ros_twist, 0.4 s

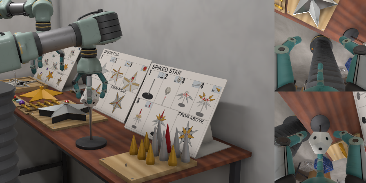R 518 -87 173, 0 0 -100, 34 -94 0, 82, tips 0 -49 147, 43 24 146, -42 24 147. L 488 160 252, 0 0 -100, 71 -70 0, 113, tips 0 65 146, 56 -32 147, -56 -32 147. Base. Camera -465 -1342 595, 68 69 -25, 72 -70 0

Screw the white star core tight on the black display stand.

right_twist: {linear: {x: -0.006, y: -0.002, z: -0.002}, angular: {x: 0.01, y: 0.00, z: 2.14}}
right_gripper: {position: 0.082}
right_thumb: {thumb_x: 0.000, thumb_y: 0.000, thumb_z: 0.000}
right_index: {index_x: 0.000, index_y: 0.000, index_z: 0.000}
right_middle: {middle_x: 0.000, middle_y: 0.000, middle_z: 0.000}
left_twist: {linear: {x: 0.000, y: 0.000, z: 0.000}, angular: {x: 0.00, y: 0.00, z: 0.00}}
left_gripper: {position: 0.114}
left_thumb: {thumb_x: 0.000, thumb_y: 0.000, thumb_z: 0.000}
left_index: {index_x: 0.000, index_y: 0.000, index_z: 0.000}
left_middle: {middle_x: 0.000, middle_y: 0.000, middle_z: 0.000}
cmd_vel: {linear: {x: 0.000, y: 0.000}, angular: {z: 0.000}}
